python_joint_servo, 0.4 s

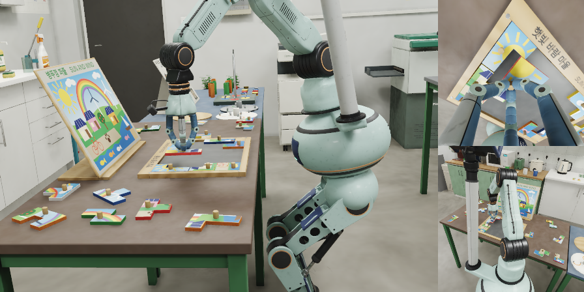R joints -42 31 94 -10 48 128, 377 355 70, 0 0 -100, 17 -98 0, 6, tips 0 -11 146, 10 6 146, -9 5 147. Torso joints 195. Base. Camera 142 1630 402, 10 -96 -26, -99 -9 -6
arm.servo_j([-0.732, 0.541, 1.633, -0.172, 0.836, 2.235])
arm.gripper.move(0.006)
arm.move_thumb(0.000, -0.011, 0.146)
arm.move_index(0.010, 0.006, 0.146)
arm.move_middle(-0.009, 0.005, 0.147)
torso.move(0.195)
base.move(0.000, 0.000, 0.000)

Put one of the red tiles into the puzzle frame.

arm.servo_j([-0.752, 0.593, 1.625, -0.183, 0.788, 2.359])
arm.gripper.move(0.002)
arm.move_thumb(0.000, 0.005, 0.138)
arm.move_index(-0.010, -0.005, 0.133)
arm.move_middle(0.011, -0.006, 0.132)
